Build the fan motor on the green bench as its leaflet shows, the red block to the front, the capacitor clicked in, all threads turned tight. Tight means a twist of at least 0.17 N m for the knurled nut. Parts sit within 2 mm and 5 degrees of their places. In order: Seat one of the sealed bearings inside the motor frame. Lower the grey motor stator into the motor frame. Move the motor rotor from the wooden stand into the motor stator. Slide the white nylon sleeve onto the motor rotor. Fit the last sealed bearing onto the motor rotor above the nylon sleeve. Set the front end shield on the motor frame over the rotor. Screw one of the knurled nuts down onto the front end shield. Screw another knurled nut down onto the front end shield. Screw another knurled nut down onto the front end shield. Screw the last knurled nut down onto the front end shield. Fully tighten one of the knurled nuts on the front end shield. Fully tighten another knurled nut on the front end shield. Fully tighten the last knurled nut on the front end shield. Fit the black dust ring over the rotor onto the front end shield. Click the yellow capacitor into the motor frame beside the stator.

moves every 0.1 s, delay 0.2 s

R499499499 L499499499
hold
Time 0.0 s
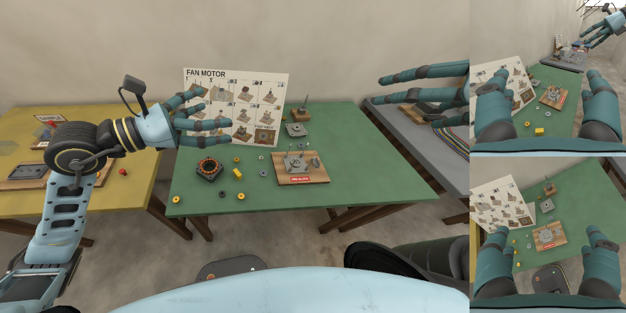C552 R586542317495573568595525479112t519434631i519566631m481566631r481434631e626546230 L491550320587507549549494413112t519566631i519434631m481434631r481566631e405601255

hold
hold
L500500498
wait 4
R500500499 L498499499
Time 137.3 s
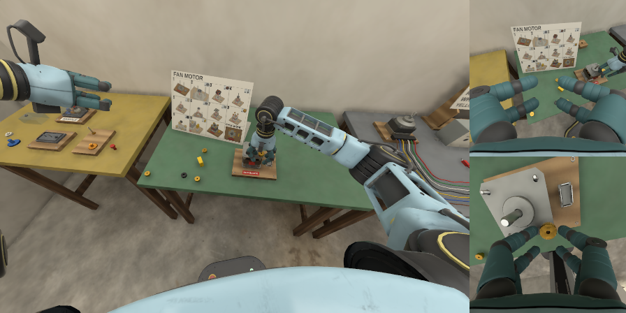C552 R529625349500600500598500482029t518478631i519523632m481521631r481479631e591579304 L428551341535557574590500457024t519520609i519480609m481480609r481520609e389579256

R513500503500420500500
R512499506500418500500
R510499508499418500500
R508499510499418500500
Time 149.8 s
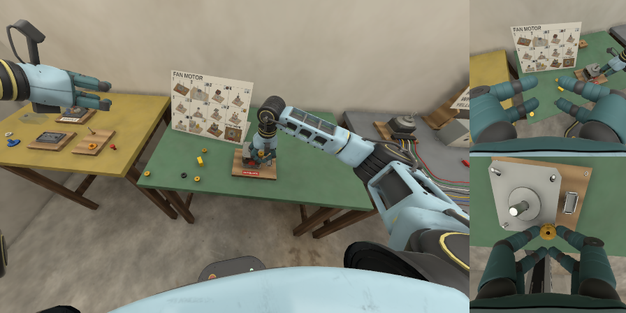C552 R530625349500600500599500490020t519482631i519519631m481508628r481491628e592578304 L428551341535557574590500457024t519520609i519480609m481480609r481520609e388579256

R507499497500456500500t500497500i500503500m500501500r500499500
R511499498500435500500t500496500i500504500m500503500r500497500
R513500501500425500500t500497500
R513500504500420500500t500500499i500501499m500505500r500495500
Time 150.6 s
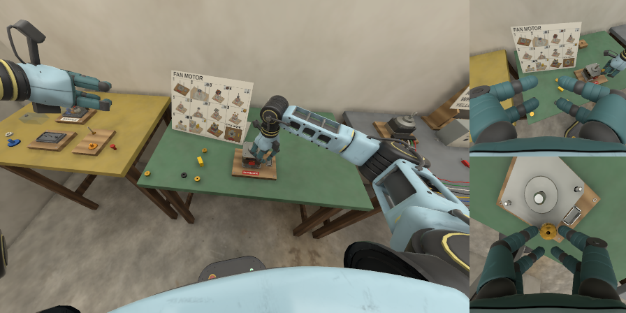C552 R533625350500600500574500567028t519479631i519523631m481515629r481485629e595574304 L428551341535557574590500457024t519520609i519480609m481480609r481520609e388579256

R503499510500428500500m500503501
R501499508500441500500
R501499505500461500500
hold
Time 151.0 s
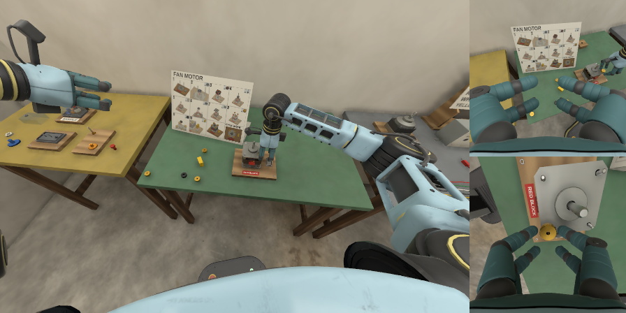C552 R535625353500600500509500600028t519478631i519522631m481521631r481479630e595571305 L428551341535557574590500457024t519520609i519480609m481480609r481520609e388579256

R500499501500491500500
hold
hold
Ri500501500
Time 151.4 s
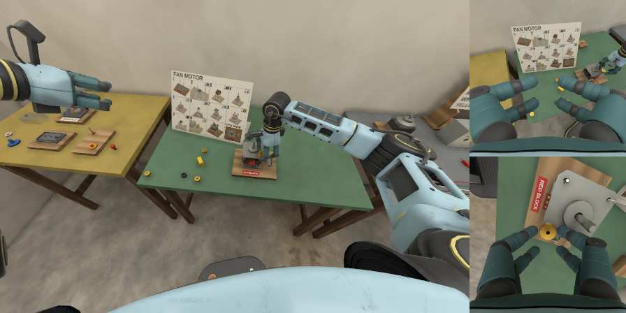C552 R535625354500600500475500597028t519478631i519522631m481522631r481479630e594570306 L428551341535557574590500457024t519520609i519480609m481480609r481520609e388579256

Rt500505500i500496500m500496500r500504501
hold
R501500499500503500500t500502500i500499500m500499500r500501500
R501500497500516500500t500507497i500488496m500488496r500511496
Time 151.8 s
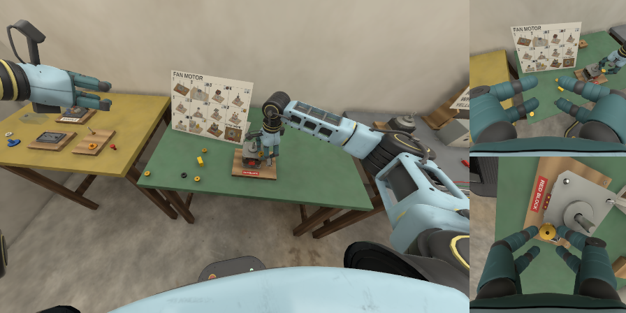C552 R535625355500600500475500597024t519480631i519520631m481520631r481480631e594570306 L428551341535557574590500457024t519520609i519480609m481480609r481520609e388579256

R502500494500532500500t500516493i500475489m500476489r500523489
R501500491501552500500t500520491i500469484m500470485r500529485
R499499488501566500500t500518492i500472486m500480489r500520489
R496499487501575500500t500517493i500474488m500487494r500513494
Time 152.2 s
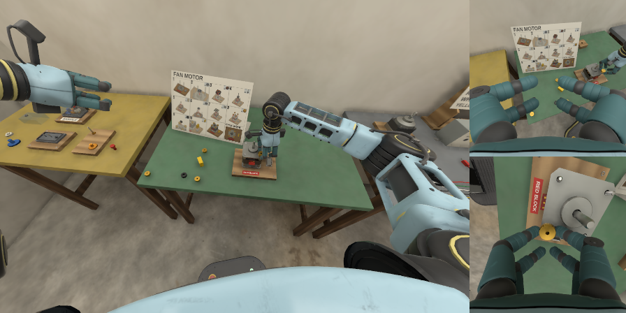C552 R535625353500600500502500600018t519482630i519517630m481505626r481494626e595571305 L428551341535557574590500457024t519520609i519480609m481480609r481520609e388579256

R494499488500580501500t500515495i500477490m500491496r500510496e497513497
R491499489500582501500t500513496i500479491m500492497r500508497
R490499491500582501500t500512496i500481492m500494497r500506497
R488499494500582500500t500510497i500483494m500496499r500503499
